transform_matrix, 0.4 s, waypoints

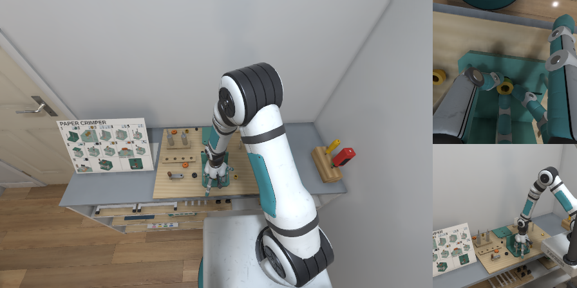R 428 168 50, 0 0 -100, 72 70 0, 19, tips 0 -16 146, 95 -31 143, 10 15 146, -11 14 146, -95 -31 143. Base. Camera 16 185 905, 59 -3 -81, -5 -100 0
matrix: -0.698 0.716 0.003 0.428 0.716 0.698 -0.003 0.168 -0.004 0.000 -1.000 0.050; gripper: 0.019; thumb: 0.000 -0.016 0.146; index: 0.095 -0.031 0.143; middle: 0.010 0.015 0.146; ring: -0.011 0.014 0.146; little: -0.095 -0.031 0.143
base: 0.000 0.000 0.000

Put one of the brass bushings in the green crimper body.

matrix: -0.697 0.717 -0.001 0.428 0.717 0.697 0.002 0.168 0.002 0.001 -1.000 0.044; gripper: 0.004; thumb: 0.000 -0.003 0.139; index: 0.100 -0.033 0.140; middle: 0.003 0.004 0.140; ring: -0.003 0.003 0.138; little: -0.100 -0.033 0.140
base: 0.000 -0.001 0.000
